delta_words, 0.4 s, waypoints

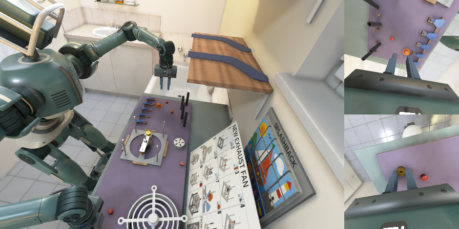R -204 645 152, 0 100 0, 13 0 99, 21. L -4 486 769, 0 100 1, -100 0 5, 26. Base. Camera 675, 5 66 75, 100 -7 0

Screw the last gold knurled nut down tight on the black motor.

R right 56 up 39 away 137 ccw 14 close 3 L right 0
